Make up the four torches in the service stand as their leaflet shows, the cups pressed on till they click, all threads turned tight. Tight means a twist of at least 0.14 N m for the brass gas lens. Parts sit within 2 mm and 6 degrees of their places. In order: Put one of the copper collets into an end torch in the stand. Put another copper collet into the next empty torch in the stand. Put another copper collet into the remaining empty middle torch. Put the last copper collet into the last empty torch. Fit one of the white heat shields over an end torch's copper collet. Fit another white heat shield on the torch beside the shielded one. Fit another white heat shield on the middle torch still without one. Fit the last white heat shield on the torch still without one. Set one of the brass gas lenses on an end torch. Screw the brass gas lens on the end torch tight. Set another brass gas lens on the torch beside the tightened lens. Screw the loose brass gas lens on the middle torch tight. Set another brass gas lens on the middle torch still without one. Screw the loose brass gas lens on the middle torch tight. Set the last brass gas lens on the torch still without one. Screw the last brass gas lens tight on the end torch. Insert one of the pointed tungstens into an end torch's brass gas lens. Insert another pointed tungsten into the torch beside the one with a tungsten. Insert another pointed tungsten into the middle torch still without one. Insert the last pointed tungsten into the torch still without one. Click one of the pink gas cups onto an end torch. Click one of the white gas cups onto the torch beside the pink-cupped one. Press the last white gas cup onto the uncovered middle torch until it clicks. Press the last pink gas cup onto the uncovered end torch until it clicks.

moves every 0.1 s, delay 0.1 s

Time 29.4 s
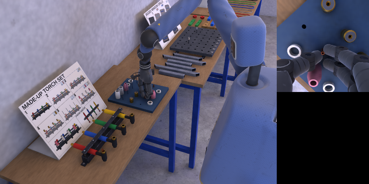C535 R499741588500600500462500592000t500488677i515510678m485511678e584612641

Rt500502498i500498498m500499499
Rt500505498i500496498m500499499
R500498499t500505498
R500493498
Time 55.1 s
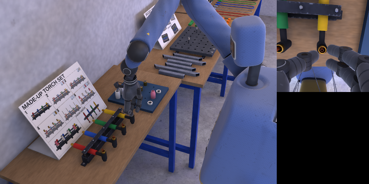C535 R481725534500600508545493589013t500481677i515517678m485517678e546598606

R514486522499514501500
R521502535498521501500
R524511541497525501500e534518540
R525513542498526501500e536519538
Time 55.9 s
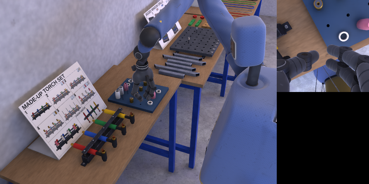C535 R496725562500600502587499550013t500481677i515517678m485517678e572606632

R515507523499515500500
R510504514500510500500
R505502507500506499500
R502500502
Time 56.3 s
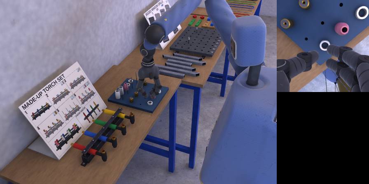C535 R503728573499600500596501528013t500481677i515517678m485517678e583613641

R501499500
hold
hold
hold
R500506498
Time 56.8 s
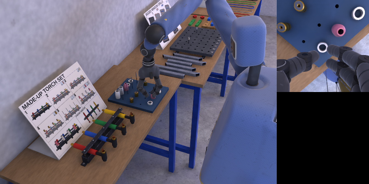C535 R503729574500600500597500526013t500481677i515517678m485517678e584613641

R500514498
R500519498
R500520499e494511504
R501516498
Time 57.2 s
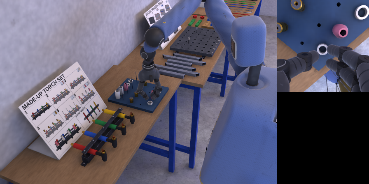C535 R503734574501600500597500526013t500481677i515517678m485517678e581616642

R501510498t500504500i500497500m500496500
R500505499t500505500i500496500m500495500
Rt500505500m500495500
R500500499t500505500i500496500m500495500
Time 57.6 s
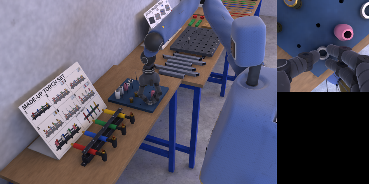C535 R503740574500600500597500526008t500484677i515515678m485514678e579618643

Rt500505500i500501500m500499500
Rt500506500
Rt500502499i500498499m500497499
Rt500502498i500495498m500494498
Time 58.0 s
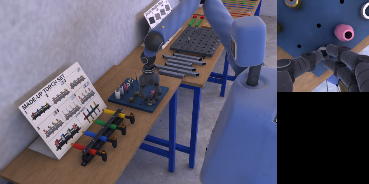C535 R503739574500600500597500526003t500489677i515515678m485513679e579619643

Rt500503497i500493498m500493497
R500499499t500504498
R500493499
R500485498
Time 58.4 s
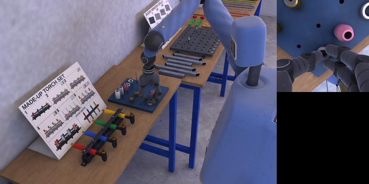C535 R503740574500600500597500526002t500488676i515514678m485512678e579619643

R498474495
R496466490500498500500e505481490
R489463479500495500500
R482465468500492500500
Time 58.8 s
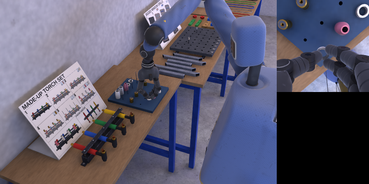C535 R502728571500600500596500528002t500488676i515513678m485511678e581613641

R477476459500490500500
R474487455500489500500e463486474
R474493453500489500500e461489472
R474494452500489500500e461492472
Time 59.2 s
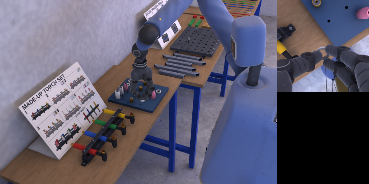C535 R492720554500600500591500542002t500488676i515513678m485511678e570605630

R474495452499488501500e462495472
R473494453499488501500e464495471
R473494453499488501500e465496469
R474495452499489501500e466496468
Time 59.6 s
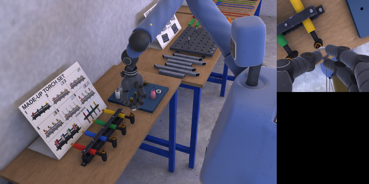C535 R481718534500600500582500557002t500488676i515513678m485511678e553600615

R474495452499489501500e467497467
R473495452499488501500e468498465
R474495453499488501500e470499464
R474495453500489501500e471498462
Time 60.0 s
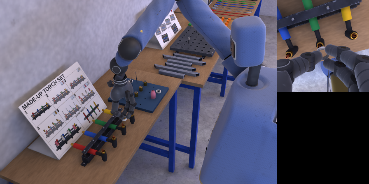C535 R470716513500600499571501570002t500488676i515513678m485511678e539598599

R474494453500489501500e473499461
R473494452499488501500e474500460
R473495452499488501500e476500459
R474496453499489501500e478500458
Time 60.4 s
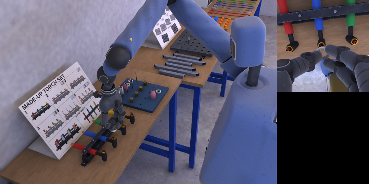C535 R459714493500600499558501581002t500488676i515513678m485511678e527597580

R476499456500490501500
R479503462500491501500
R488510476499494501500
R496516491
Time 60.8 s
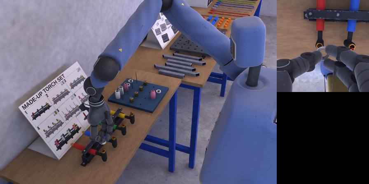C535 R450715476500600499546501589002t500488676i515513678m485511678e519597561

R500514499
R501509500500500501500
R501504500
R501502499
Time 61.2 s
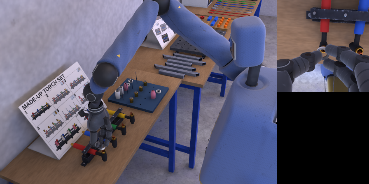C535 R449720475499600498545502589002t500488676i515513678m485511678e516600560

hold
hold
hold
hold
R502504500499500501500
